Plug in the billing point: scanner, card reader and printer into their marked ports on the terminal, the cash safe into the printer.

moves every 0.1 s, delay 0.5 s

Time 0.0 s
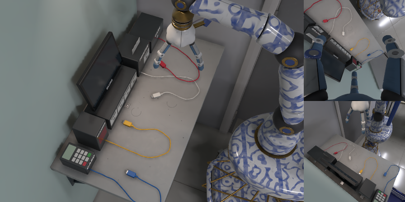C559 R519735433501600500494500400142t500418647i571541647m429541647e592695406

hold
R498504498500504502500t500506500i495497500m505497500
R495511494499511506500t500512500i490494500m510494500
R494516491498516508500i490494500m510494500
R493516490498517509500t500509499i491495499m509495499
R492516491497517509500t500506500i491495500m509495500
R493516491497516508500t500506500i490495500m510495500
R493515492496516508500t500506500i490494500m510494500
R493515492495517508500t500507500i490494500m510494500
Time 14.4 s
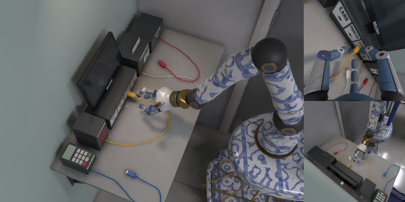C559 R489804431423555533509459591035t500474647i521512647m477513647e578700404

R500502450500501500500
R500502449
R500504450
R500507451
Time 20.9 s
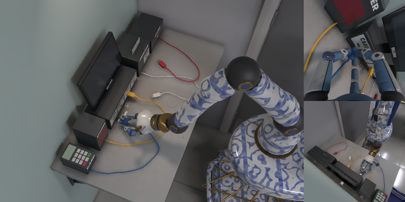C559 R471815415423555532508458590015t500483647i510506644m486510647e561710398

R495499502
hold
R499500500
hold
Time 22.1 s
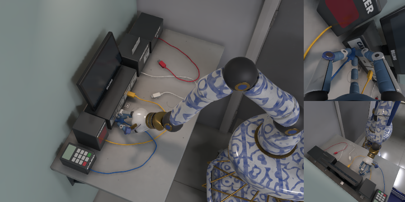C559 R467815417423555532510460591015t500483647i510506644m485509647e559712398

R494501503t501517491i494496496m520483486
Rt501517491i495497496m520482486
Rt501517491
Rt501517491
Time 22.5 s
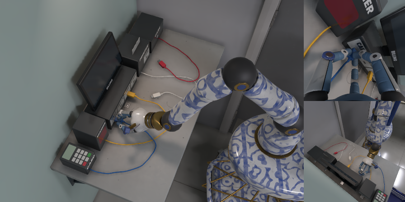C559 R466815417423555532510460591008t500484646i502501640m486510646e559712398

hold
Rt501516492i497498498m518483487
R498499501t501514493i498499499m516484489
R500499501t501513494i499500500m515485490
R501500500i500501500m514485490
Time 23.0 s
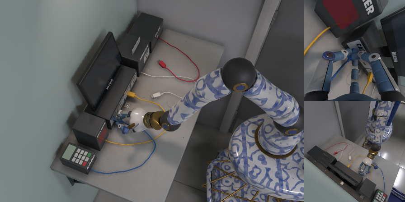C559 R465815418423555532509460591006t500484646i500500638m486510646e558713398

R502500500t501512494i501501500m513485491
Ri501501501m512485492
Rt501508496i506503503m507488495
R501499500t501509496i504502503m508487494
Rt501510495i502501501m510486493
Rt500507497i501500501m507492496
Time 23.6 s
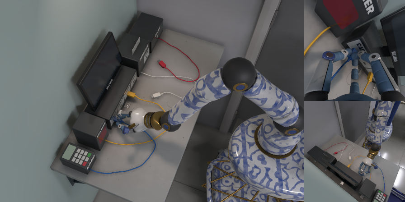C559 R465815418423555532510460591007t500484646i500501639m486510646e558713398

R500500500t500502499i499500500m502497499
Rt500499500i499500499m499500500
Rt500499500i500500499m499500500
R502499499t500498500i502501500m498501500
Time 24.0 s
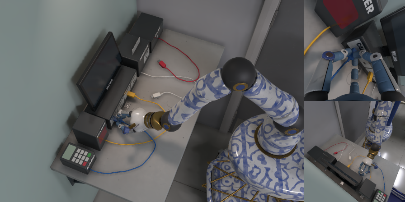C559 R465815418423555532510460591010t500483646i504503641m486509647e558713398

R507496497t500498499
R511492495t500495500i508504502m495503500
R516487494500498500500t500493500i512507504m494502500
R520482495500496500500t500495500i513507504
R525479504500492500500i511506504
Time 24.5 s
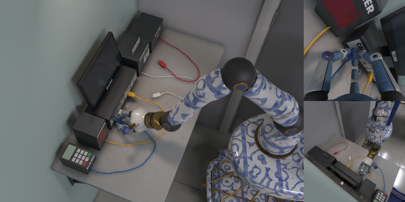C559 R465815418423555532510460591012t500481647i504503640m485511647e558713398

R530482515501487500500
R533490528501485500500i504502501
R533497536500484500500
R533501538500483499500
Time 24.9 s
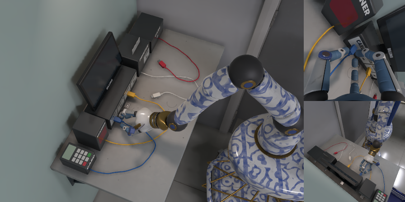C559 R471811415422554531508460591026t500476647i512507643m480513647e563709398

R533503539500483499500
R533504540500484500500
R533505540500484500500
R532509538500484500500
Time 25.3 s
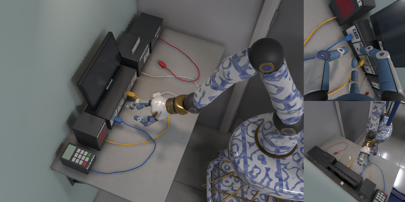C559 R484805423417554516491459591034t500474646i521512646m478513647e576701406

R529514536501484500500
R524519530500486500500
R519522523500488499500
R513520515500492499500
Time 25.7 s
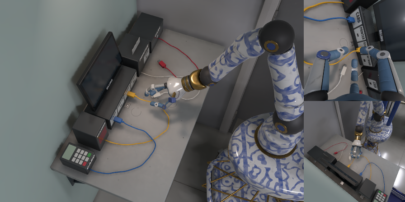C559 R498806439416554496469458585035t500474646i521512646m478513647e586700422

R508516509500496500500m500500499
R504509505
Ri501501501
hold
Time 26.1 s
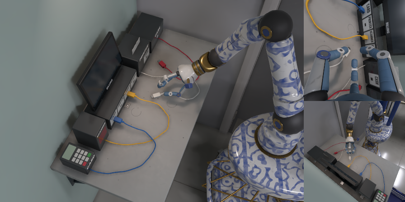C559 R510812452419554478451458576035t500474646i522512646m478513647e589706437

hold
hold
R492501497
R484504494
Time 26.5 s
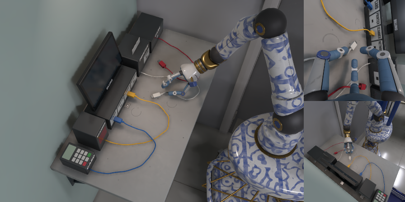C559 R513818456420554473446458573035t500474646i522512646m478513646e588711445

R481507493
R484509494
R488509496500501500500
R492508497
R497504498
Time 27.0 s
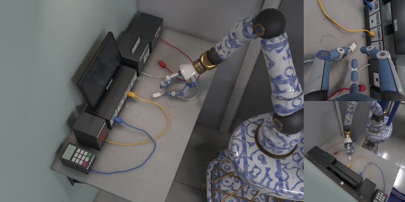C559 R511818455420554473446458573036t500474646i523513647m478513646e588712445

hold
hold
R500500500
Rt500502500i497498499m501499500
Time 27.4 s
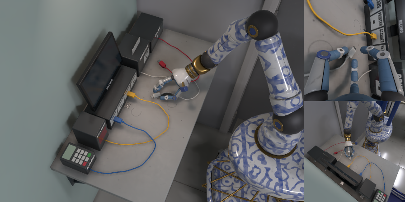C559 R504822453420554473447458574036t500474646i523513647m478513646e583715446

R500502501t500507500i492495499m506496500
R500503501t500504500i497498499m503498500
R500503501t500503499i494497498m505497498
Rt500502499i495497498m505497498
Rt500502499
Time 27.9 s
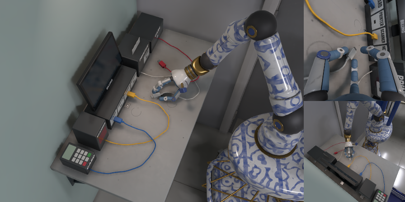C559 R504823452420554474447458574036t500474646i523513647m478513646e582716447

R500501501t500502500
R500502500
Ri499499500m502498499
Rm503497499
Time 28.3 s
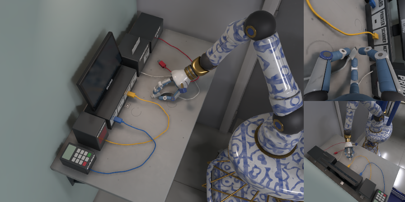C559 R504824453420554474447458574024t500480645i517510645m483510645e582716447

Ri499499500m503496499
Rt500501500
Ri499500500
hold
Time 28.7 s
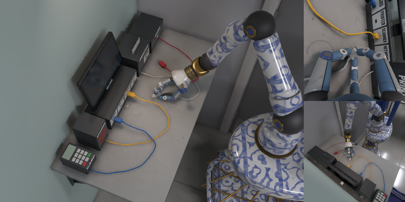C559 R504824453420554473447458574018t500482645i513507644m485510645e582717448

hold
Rt500504499i496498498m507494496
R499499501t500506498i494496497m509492495
R499498501i494496497m510492495
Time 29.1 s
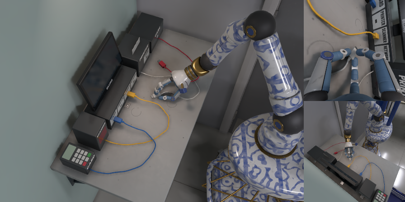C559 R504824453420554473447458574017t500482645i512507644m485510646e582717448

R499495500i497498499m507493496
R500491499t500503499i503502502m501495499
R499487498m499495499
R497481497500504500500i504503502
R495476495500510500500t500503499
R490474490500514500500
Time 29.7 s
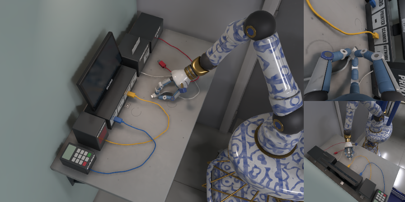C559 R504824453420554474447458574012t500482645i507504642m487510645e582716447

R485475484500515500500
R481482479500516501500
R479489475500517501500
R477496473500518500500t500504498i499499499m504495498
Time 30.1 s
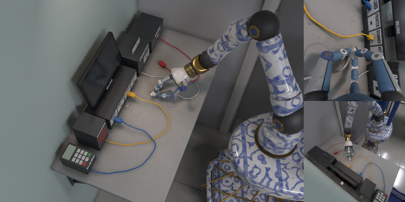C559 R503818452420555476449458575015t500482646i509505644m485509646e584712443

R477500473500518500500t500505498i498498499m505494498
R476504475500517500500t500506498i497498499m506494497
R475508478500517500500t500507497i496498498m507493496
R476512483500516500500t500508497i496498498m508492495
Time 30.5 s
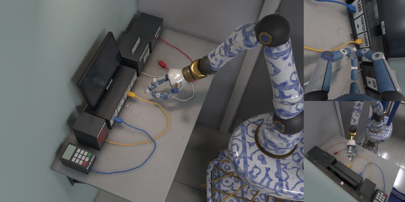C559 R497808446416554494467458585017t500482646i510506644m485509646e585704430

R480515488500513500500m509492495
R485514493501508500500t500508497i497498499m509491495
R490511497501504500500
R495506499t500507497i501500500m506491496
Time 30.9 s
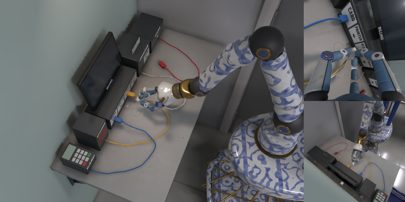C559 R487808435418554516490458590015t500482646i509505643m485509646e577703417

Rt500504498i505503502m501493498
Ri506503503m500494499
hold
hold
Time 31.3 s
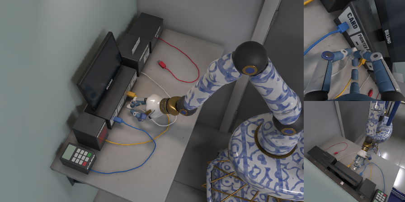C559 R478814430422555531506458591011t500483646i505503641m487510645e566708408

R498499501499500500500t500504499m503495498
R496499502
R495499503499501500500
R495499502499501499500
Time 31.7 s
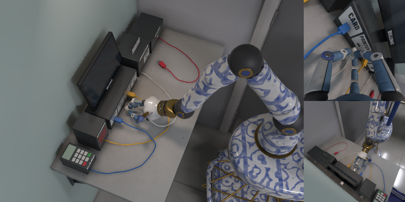C559 R477815430422554532508458590014t500482646i508504643m485509646e564709407

R495499502
R496499502
R496500502
R495500502
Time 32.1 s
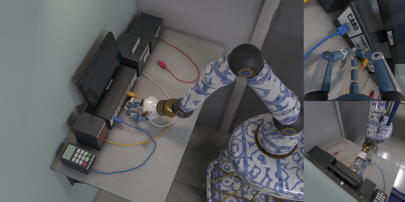C559 R476815430422555531508459591016t500482646i510505644m484509646e564709408

hold
hold
Rt500504498i499500499m506495497
Rt500505498i498499499m507494497
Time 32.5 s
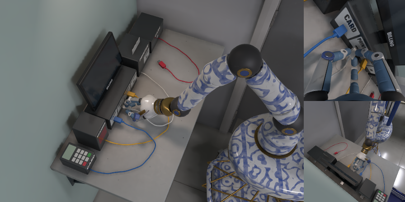C559 R474815431423556532508459591016t500482646i510505644m484509646e563710408

R499500501t500508496i495497497m510492494
R498500501t500513494i490494494m516489491
R497500501t500517492i486492491m520486487
R496500502
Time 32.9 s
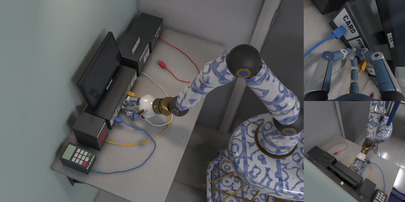C559 R473815432423556532508459591016t500482646i510505644m484509646e563710408

R495500502t500516492i493496496m518483487
R495500502m519483487
R495501503i495497497
R495501503
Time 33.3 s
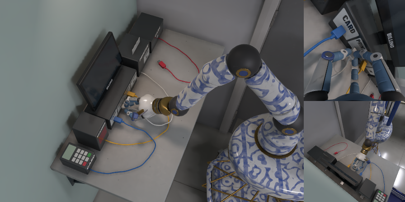C559 R473815432423556532508459591009t500484646i503502640m487510646e562710408

R495500502
hold
hold
R497500502t500514493i498500499m516484489
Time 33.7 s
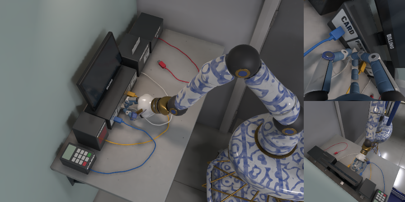C559 R472815432423556532508459591006t500484645i500500639m486510646e562710408

R499500501t500513494i499501500m515485490
R501500500t500512494i500501501m513486491
R502500500i501502501
R502500500t500511495m512486492
Rt500507497i505504504m507488495
Rt500508496i503501501m508488494
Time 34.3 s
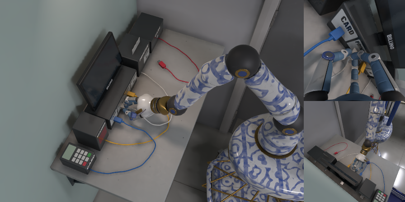C559 R471815432423556532508459591006t500484646i500500638m486509646e562711408

R501500500t500507497i503501502m507489495
Rt500505498i503501501m504494497
R500500500t500502499i500500501m501498499
Rt500499500i499500500m499500500
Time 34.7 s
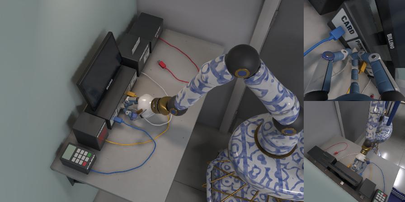C559 R472815432423556532508459591007t500484646i501501640m486510646e562710408

Rt500499500i499500499m499500500
R502499499t500498500i501501499m498500500
R507496497t500498500i502502500m498501500
R512491495t500494500i508505502m495502500
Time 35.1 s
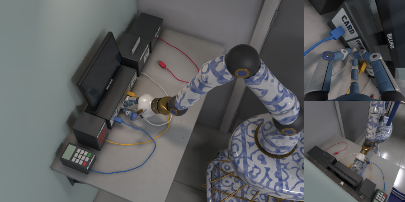C559 R472815432423555532508459591010t500483646i504503642m486510646e562711408

R518484493500502500500t500494500i513507504m494503500
R522479494500504500500i514507504m495502500
R526480507500506500500i511505503
R530485524500509500500i507503502
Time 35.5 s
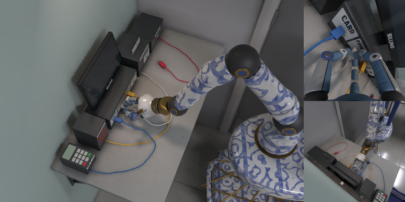C559 R472815432423556532508459591013t500481647i504503641m484511647e562710408

R530492536500510500500i504502501
R528498542500511500500
R527502545501511500500
R527503545501511500500
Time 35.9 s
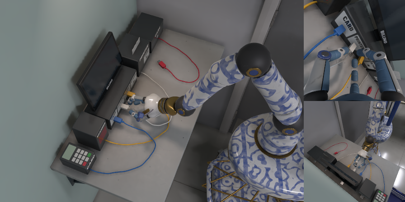C559 R480809430424555534511459591029t500475647i515509644m479513647e570704405

R527503544500511500500
R526503544501511500500
R526507543501511499500
R525512541501510499500
